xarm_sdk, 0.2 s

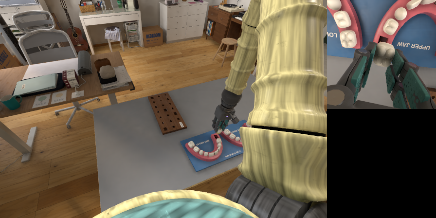R 440 -588 119, 1 1 -100, 31 95 1, 28. Base. Head -30 45. Camera 120 -42 811, 61 -35 -71, -50 -87 0
arm.set_servo_cartesian([439.9, -588.1, 119.4, 179.5, 0.2, 162.1])
arm.set_gripper_position(214)
base.move(0.0, 0.0, 0.0)
head.move(-29.9, 44.9)

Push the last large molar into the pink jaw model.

arm.set_servo_cartesian([438.8, -589.2, 116.0, 179.7, 0.1, 162.1])
arm.set_gripper_position(0)
base.move(-0.1, 0.0, 0.0)
head.move(-30.1, 44.9)
